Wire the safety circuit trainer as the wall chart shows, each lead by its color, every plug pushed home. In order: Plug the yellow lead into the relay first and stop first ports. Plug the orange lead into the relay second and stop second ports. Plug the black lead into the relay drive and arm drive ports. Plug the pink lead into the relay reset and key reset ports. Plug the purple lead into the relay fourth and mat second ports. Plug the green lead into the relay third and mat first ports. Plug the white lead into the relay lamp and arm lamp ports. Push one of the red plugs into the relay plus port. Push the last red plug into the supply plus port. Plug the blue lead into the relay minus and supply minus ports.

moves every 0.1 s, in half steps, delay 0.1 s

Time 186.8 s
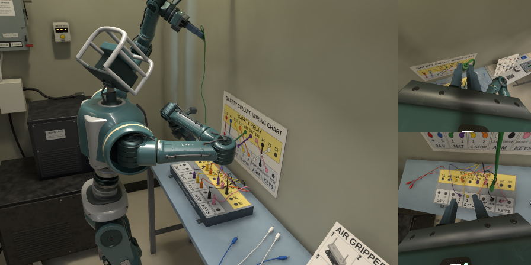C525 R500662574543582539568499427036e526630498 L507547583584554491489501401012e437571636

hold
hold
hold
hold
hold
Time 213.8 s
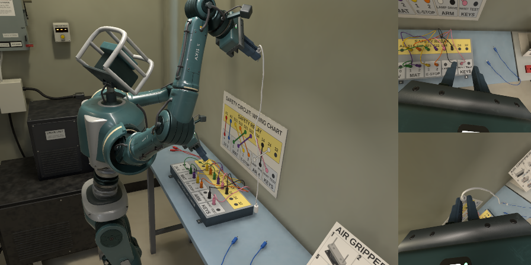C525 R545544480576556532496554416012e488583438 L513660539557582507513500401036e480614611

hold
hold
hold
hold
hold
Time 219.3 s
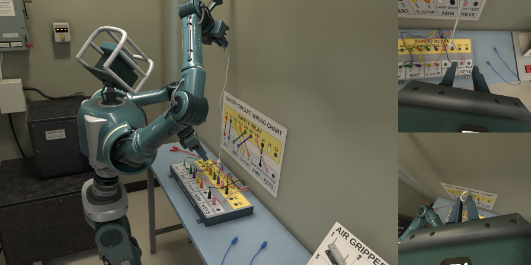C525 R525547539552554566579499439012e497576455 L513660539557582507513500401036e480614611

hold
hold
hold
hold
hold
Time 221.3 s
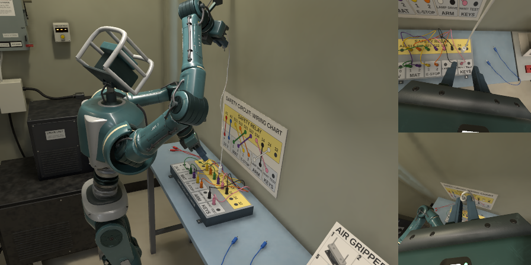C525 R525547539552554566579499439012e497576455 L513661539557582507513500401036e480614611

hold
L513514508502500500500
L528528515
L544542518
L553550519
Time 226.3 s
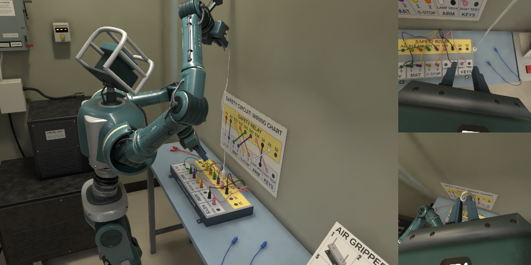C525 R525547539552554566579499439012e497576456 L512661539557582508514500401036e480615610

L525520484
L541532477e506510475
L551540476
L551542484
L547540496
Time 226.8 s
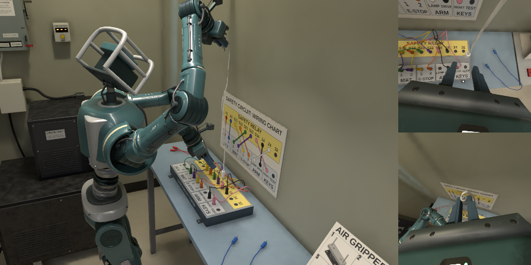C525 R525547539552554566579499439012e497576456 L522668534557582508514500401036e481618605

L544538504
L541536507
L534532506
L526522504
L514512502
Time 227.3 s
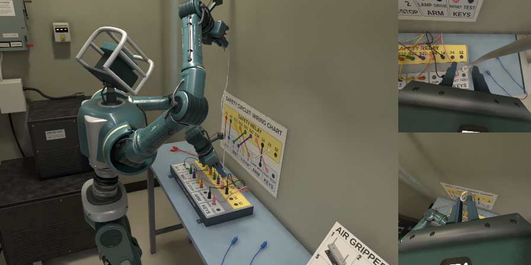C525 R525547539552554566579499439012e497576456 L533678535557582508514500401036e482624603

hold
hold
hold
L500500500500500500464
hold
hold
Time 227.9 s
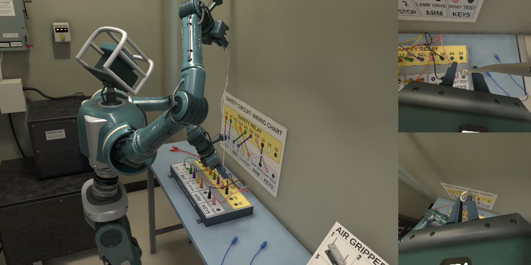C525 R525547539552554566579499439012e497576456 L534679535557582508514500401031e482625603

hold
hold
hold
hold
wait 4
R508514499498496500500 L491506505
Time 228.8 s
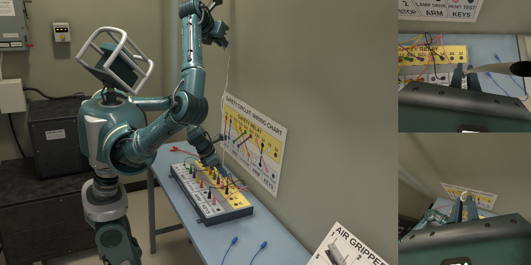C525 R525547539552554566579499439012e497576456 L534679535557582508514500401012e482625603

R518530499496494497500 L482514511
R535554498494490497500 L468526521
R547570496492486497500e515526484 L459536527e494510534
R555582497493482495500e526554468 L459546527e495514532
R558586496493482495500e531562471 L463550524e496520526
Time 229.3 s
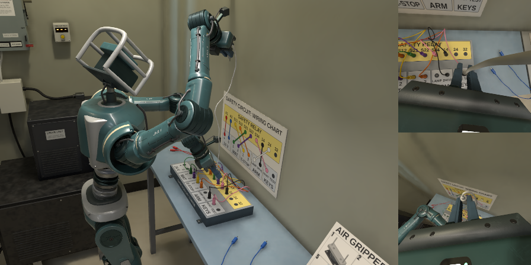C525 R532558539548556567583495445012e500583451 L527684539557582508514500401012e481627608

R562592496491482494500e525558474 L477556518500500502500e497526516
R562592496491482494500e518554479 L490562510e497532506
R559590498491482494500e515550482 L499562506e498532498
R560590496490482496500e514546488 L504560503
R558588496490482496500e512540492 L513548504
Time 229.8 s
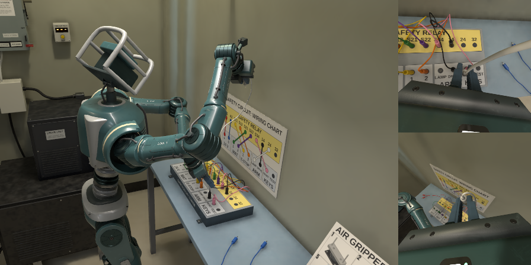C525 R548582538539559571591486461012e507598445 L522699543556582508514500401012e480634611

R559588498491482494500 L521534506
R559588498491482494500 L529518509
R557590498491482494500 L535510510
R555590497491482494500 L541508509
R553592497491482494500 L543510509
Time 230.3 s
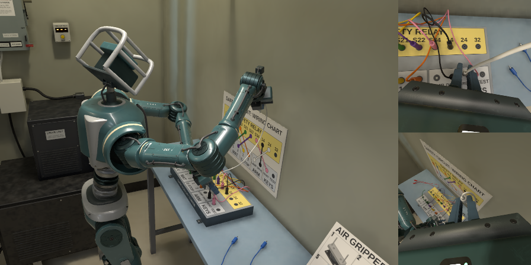C525 R564607537529564571596480479012e510609444 L528707545556582508514500401012e480639611

R541594499491482494500e510530504 L543512509
R529600499491482494500e504528499 L543512509
R519602497491482494500 L539510509
R513606498491482494500 L537506506
R510606500491482494500 L535502506e502498490
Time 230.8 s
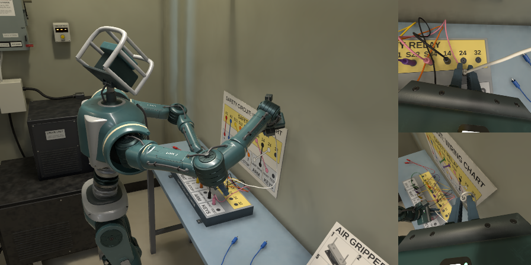C525 R574633537520568570597474498012e513618446 L540710547556582508514500401012e480641609

R510606500491484494500 L529500507e504494489
R510606500491482494500 L521500506
R510606500491482494500 L516500503
R510600500491484494500e511524516
R508592499491486494500
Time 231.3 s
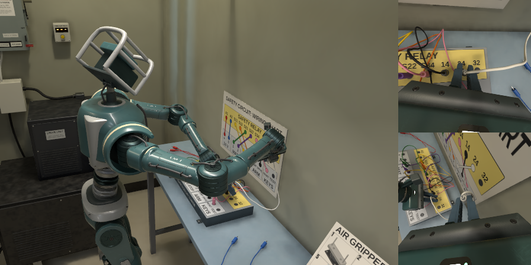C525 R576662537512573567594470517012e516628448 L547711549556582507514500401012e480641607

R506570499494488497500
R504546499496492497500
R502522500
hold
hold
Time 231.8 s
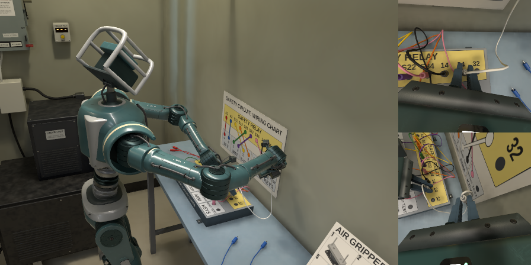C525 R578679536508576564591468527012e517632451 L547711549556582507514500401012e480641607

hold
hold
hold
hold
hold
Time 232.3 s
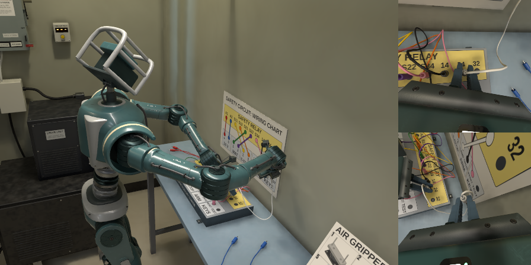C525 R578679536508576564591468527012e517632451 L547711549556582507514500401012e480641607

hold
hold
hold
hold
L504506503
L503510505
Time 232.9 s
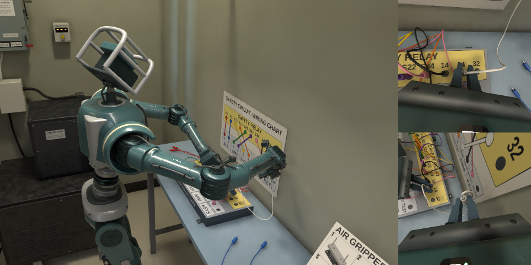C525 R578678536508576564591468527012e517632451 L547711549556582507514500401012e480641607

L502514502
L502514502
L502514500
L500514500
R502502500 L500516500
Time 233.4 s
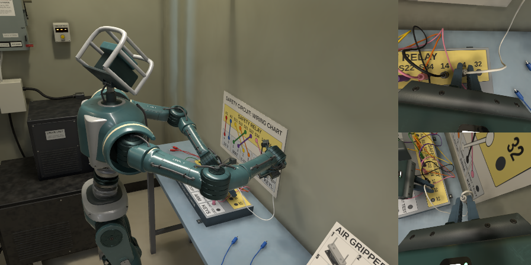C525 R578678536508576564591468527012e517632451 L548713549557582507514500401012e480643606

hold
hold
hold
L502510500
L502518500
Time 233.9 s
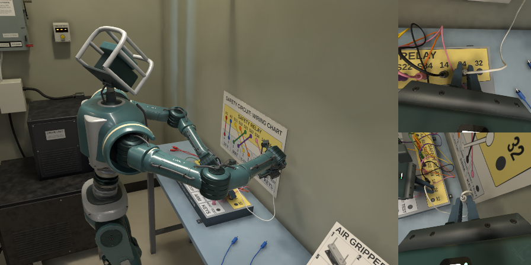C525 R578678536508576564591468527012e517632451 L548715549556582507514500401012e480644606

L502524502
L502528502
hold
hold
hold
L502510502500500500514
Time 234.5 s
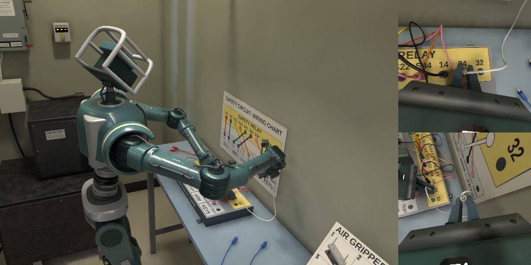C525 R577678536508576564591468527012e517632451 L548717549557582507514499401012e480645606

L500500502500500500509
L502494500
hold
hold
hold
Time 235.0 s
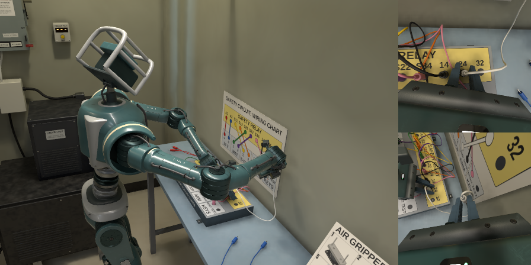C525 R578678536508576564591468527012e517632451 L548717549557582507514499401021e480645606

hold
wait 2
L494492499
R500500502 L488484498
R494504513500504502500 L480466497500500502500e501474516
R485508530501510504500 L476448496497500504500e503464521
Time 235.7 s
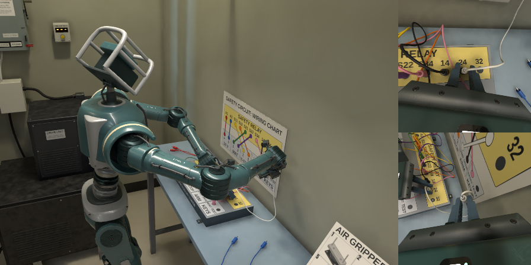C525 R578679537508576564591468526012e517632451 L546714549557582507514499401021e480644607

R474514554503520505500 L476426496493502505500e501454531
R465520575505526507500 L478410498491502507500e498450536
R456524590507530509500 L478406508488502508500e492452545
R454526591506534511500 L474412522486502508500e487454555
R448522580506532511500 L464434545486502508500e475464575
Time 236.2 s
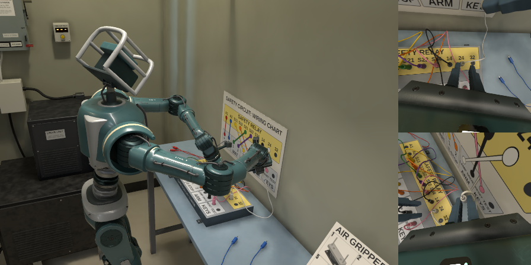C525 R569684555517575564596473505012e519632456 L539692550553585500512493401021e479632616

R438518564506530511500 L450454566486502510500e460478593
R423510537507528509500 L443470584488502510500e446484604
R409504509505526509500 L440476589488502508500
R400500491505524509500 L440476591486502508500
R396500482505524509500 L438478591486502510500
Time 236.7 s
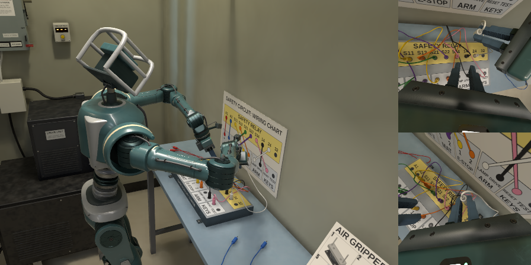C525 R549687566528574562596482478012e521630460 L525681570546588489511482402021e467626640

R394498482505524509500 L437478593488502510500e406494587
R398498482505524507500 L439478593488504510500e397494580
R399502483505522507500 L439478593486504510500e391494568
R409508484505522509500 L439480593486502510500
R431524488503522509500 L440478591486502510500
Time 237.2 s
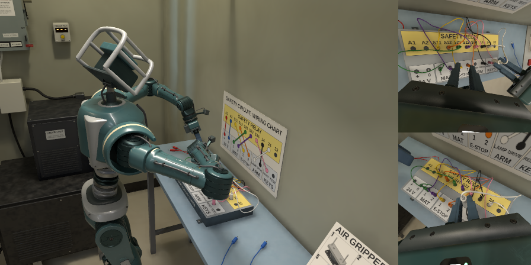C525 R521687561536573558590489458012e519636456 L509675594538589477510471405021e441625663

R453544492503522507500 L440478591488502510500
R476564496503522507500e498550524 L439478593488502510500
R492574501505522509500e494550521 L439478593486502510500
R502572502505520507500 L439478595486502510500
R506566501503518507500 L439478595488502508500
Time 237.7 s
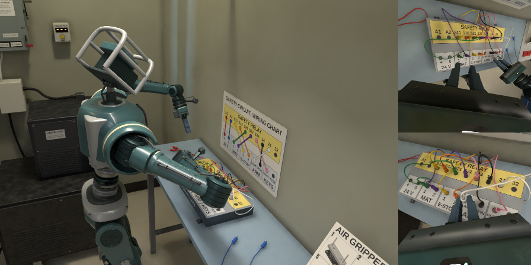C525 R512701559542574552580497440012e519648462 L493668619531589465511460409021e411626671

R510548504501512504500 L439478593488502508500
R515532507500508502500 L440478591486502510500
R515518507 L442478589488504510500
R511508504 L447480584488504508500
L459486562491502507500
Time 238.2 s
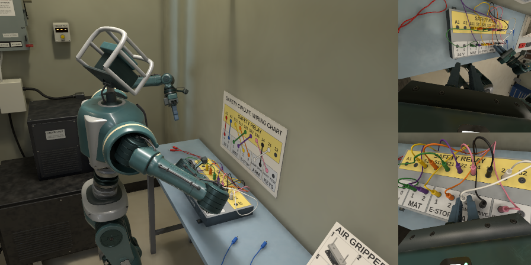C525 R515711561545575549574500433012e518656465 L477662643523586455512451414021e390627670

L472492542495500505500
L486496520
hold
hold
hold
R500504500
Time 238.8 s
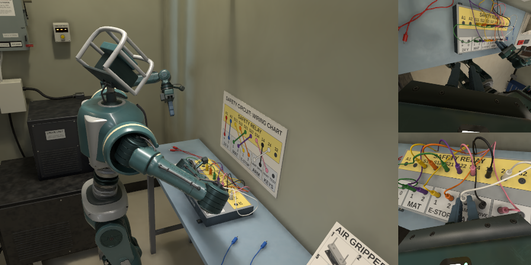C525 R516711561545575549574500433012e518656465 L472660651521585451513448415021e386627669

R500508500
R500510500
R500510500
R500512500
R500516502
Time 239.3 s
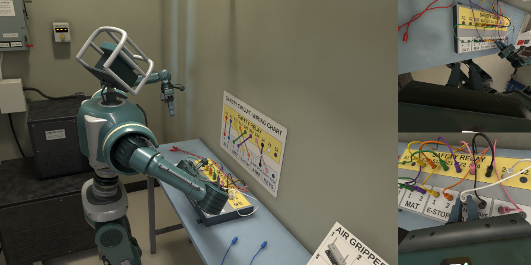C525 R516713561545575549574500433012e517657465 L472660651520585451513448415021e386627669

R500518500e500504502
R500522500e498506502
R500522500e498506502
R500526500500500502500
L502502502
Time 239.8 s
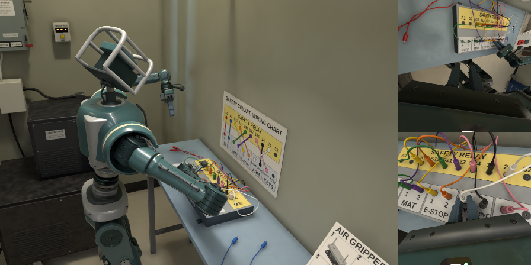C525 R516716561545574550574499433012e517658465 L472660651521585452513449415021e386627669

hold
hold
hold
R500510498497500504515
R498502498497500504509
R500494502
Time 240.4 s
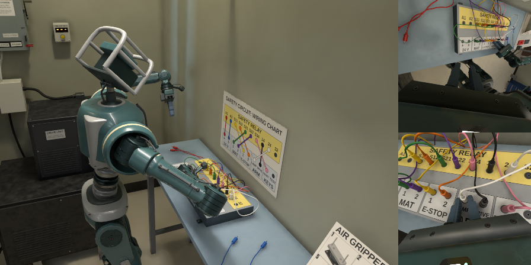C525 R516718560545574550574500433020e516659465 L472660651520585451513448415021e386627669

R500492502
hold
hold
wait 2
R497494495 L501514508503502505500
R492486490 L503532519507506509500
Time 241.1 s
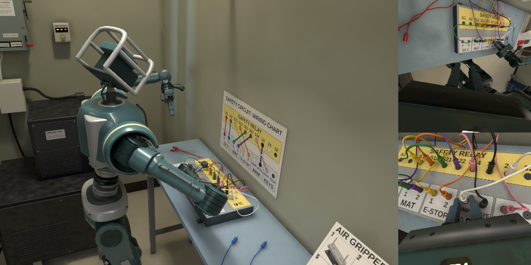C525 R516716561545574550575500433021e517658465 L472660651520585451513448415021e386627669

R486472485500500502500 L509554532511510516500
R483456483499500506500 L511572542515512521500
R485434483500500512500e509456481 L512586549518514525500e561502509
R489418484501500516500e510442477 L509590552522514528500
R491408482500500522500e507434473 L511590555522514528500
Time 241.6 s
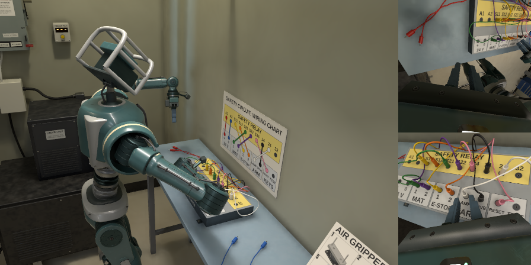C525 R512706557541576550574503433021e517653461 L474676660502592460512460409021e398628671

R496410477500500524500e500430465 L511592555522514528500
R509422461500500526500e482434442 L513592557522516526500
R522438441498502526500 L513592555522516526500
R533450425500502526500 L512590551522516528500
R539458417500500526500 L510586546522514526500
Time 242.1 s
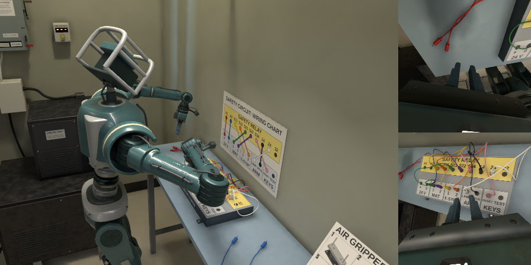C525 R513685547524584549571519432021e514636447 L477700675474594479507480402021e419632670

R541458414500500526500 L510580538522514526500
R541460414500500524500 L506570525518514523500
R541460414500502526500 L504550513515510517500
R539460413500502526500 L501532504510508510500
R539460413500500526500 L500514502505504505500
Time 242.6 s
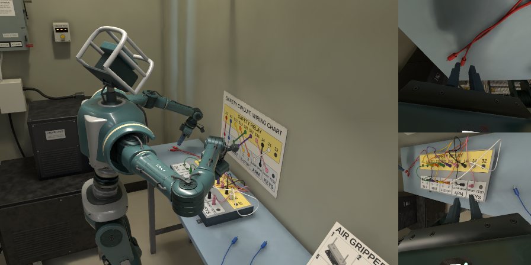C525 R524673524504587549564535432021e497629427 L479720683452588499497497400021e439642662

R539460413500500526500
R539462417500500524500
R535466425498500522500
R526474442499500518500
R519484463498500512500
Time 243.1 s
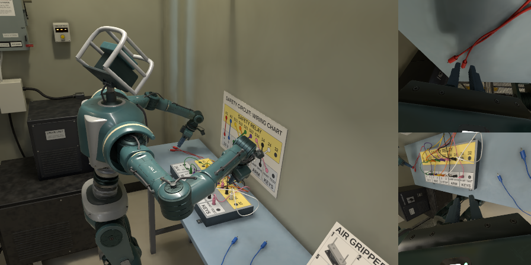C525 R534662502484586549554549432021e490627423 L479722683450587502495500400021e441643661

R509494483499500506500
L500502500
hold
R500502500
hold
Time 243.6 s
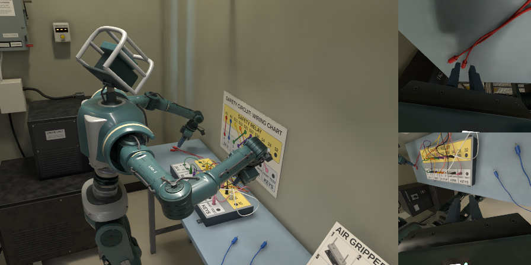C525 R536660497479585549551552432021e491627423 L479722683450587502496500400021e441644661

hold
hold
R500502500
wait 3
L492504499501500508500
L484508499501502516500
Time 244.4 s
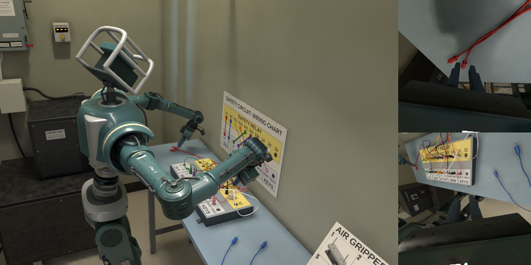C525 R537661497479585549551552432021e491627423 L479722683450587502496500400021e441644661

L476514498502502525500
L470516497503502529500
L470518497502502525500
L476518498501502516500
L482520499501500508500
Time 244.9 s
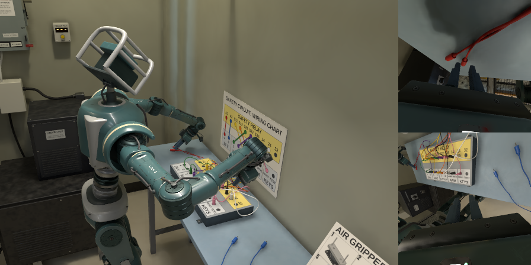C525 R537661497479585549551552432021e491627423 L473725682434575504494500400021e447649655

L488520500501500504500
L491518503
L494512501
L498506500
hold
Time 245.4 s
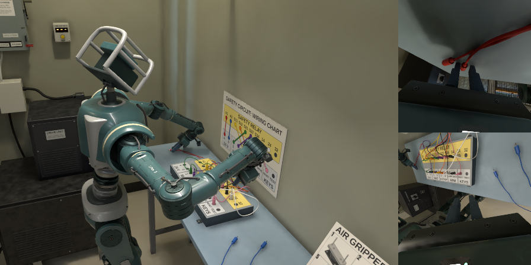C525 R537661497480585549551552432021e491627423 L470730683430571505494500400021e448653653

hold
L500502500500500500479
hold
hold
hold
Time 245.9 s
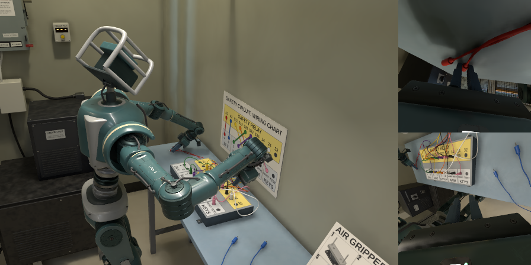C525 R537661497480585549551552432021e491627423 L470730682430571505494500400012e448653653

hold
hold
L500492500500500498500
L500480498501500496500
L502464488500500490500e469454537
L504452476499498484500
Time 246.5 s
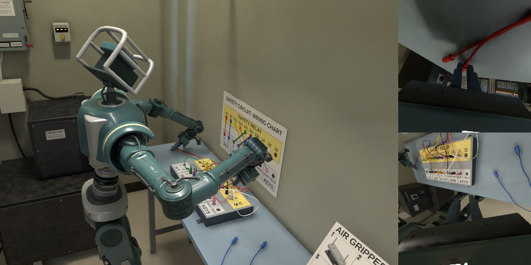C525 R537661497479585549551552432021e491627423 L470727682432573505494501400012e446651656

L506450463498498475500
L510454453497498469500
L511456449498498465500
L511456445498496463500
L511456445498496463500
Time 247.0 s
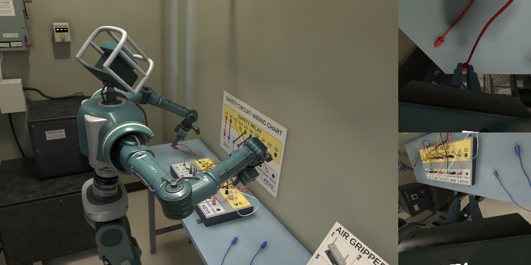C525 R537661497479585549551552432021e491627423 L472714671454588504495502400012e429638667

L511456447498498463500
L513456447498498463500
L513456445498498463500
L513456447500498465500
L513456449500498465500
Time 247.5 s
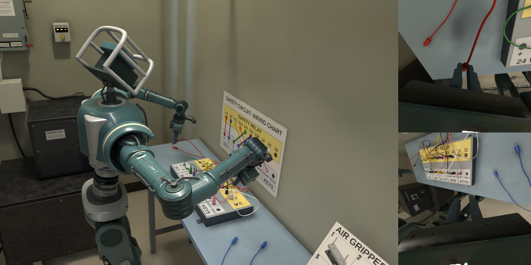C525 R537661497479585549551552432021e491627423 L475702656486599503498503400012e412632671

L513460447498498463500
L511468445498498463500
L514482444498498463500
L514500442500498464500
L515514438500498464500
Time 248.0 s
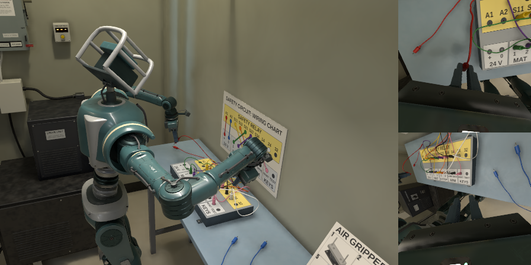C525 R536661497479585549551552432021e491627423 L478694642521598503501503400012e400630671

L515522436500498464500
L515526436498498463500
L515528436498500463500e511518498
L514530444500500464500
L514532454500498464500
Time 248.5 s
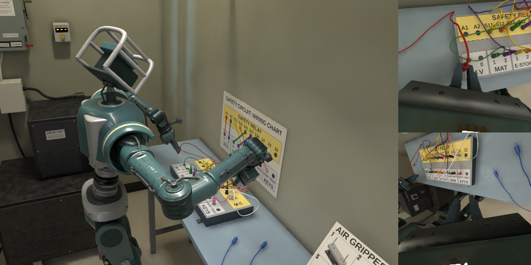C525 R536661497480585549551552432021e491627423 L482701624552585503503501400012e398634671

L509536469500498467500
L505536483500500474500
L501530492501500482500
L501518496500500490500
L500508498
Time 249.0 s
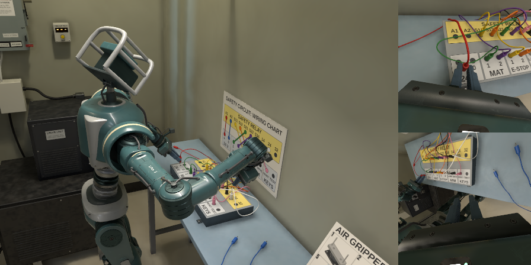C525 R537660497480585549551552432021e491627423 L484709618571571503505500400012e400643670

L500502500500500498500
hold
hold
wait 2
L506508499
L513514496
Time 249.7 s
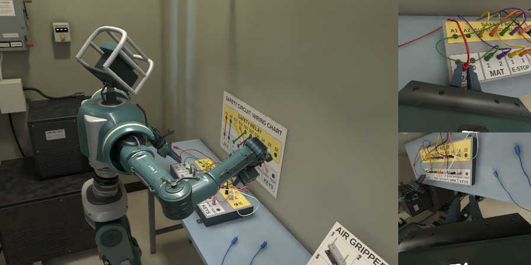C525 R537661497479585549551552432021e491627423 L484710618572570503505500400012e399644670

L521510497
L528504501
L539502509
L548500514
L551500521
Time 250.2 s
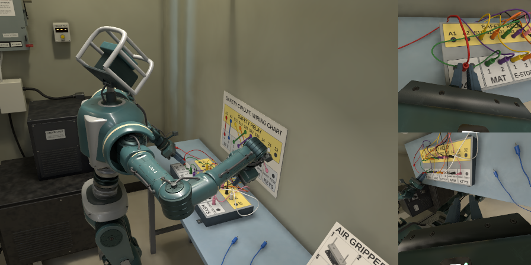C525 R537661497480585549551552432021e491627423 L491712618572570503505500400012e405646670

L552498525e531494499
L552498527e531492499
L550498527e529492499
L541500523
L531500518
